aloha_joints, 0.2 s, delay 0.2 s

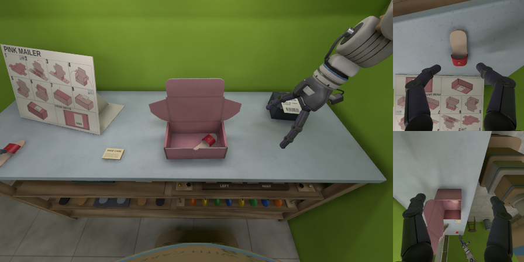R joints 116 44 -104 99 -72 28 -28, 414 -234 184, 1 35 -94, -100 4 0, 126, tips 0 -75 146, 0 74 147. L joints 99 77 -128 43 -36 40 -20, 400 718 61, 53 -9 -84, 14 99 -2, 72, tips 0 44 146, 0 -44 146. Torso joints 481. Base. Head 0 50. Camera 100 2 525, 64 0 -77, 0 -100 0
[1.731, 1.343, -2.226, 0.755, -0.636, 0.697, -0.348, 0.57, 0.000, 0.044, 0.146, 0.000, -0.044, 0.146, 2.018, 0.773, -1.822, 1.725, -1.249, 0.491, -0.492, 1.00, 0.000, -0.075, 0.146, 0.000, 0.074, 0.147, 0.481, 0.000, 0.000, 0.000, -0.001, 0.873]

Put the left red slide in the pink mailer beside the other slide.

[1.742, 1.343, -2.240, 0.765, -0.628, 0.687, -0.336, 0.55, 0.000, 0.041, 0.146, 0.000, -0.041, 0.146, 2.021, 0.771, -1.822, 1.723, -1.251, 0.494, -0.492, 1.00, 0.000, -0.075, 0.145, 0.000, 0.074, 0.147, 0.479, 0.000, 0.000, 0.000, -0.001, 0.873]
